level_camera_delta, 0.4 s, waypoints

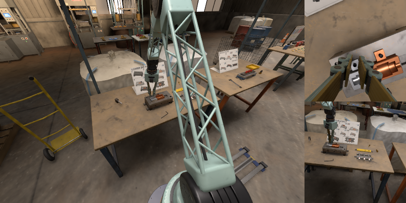R -4 662 852, 0 100 0, 100 0 -8, 17. Base. Camera 775, 0 67 75, 100 0 0

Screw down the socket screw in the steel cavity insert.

R495500499500429500496
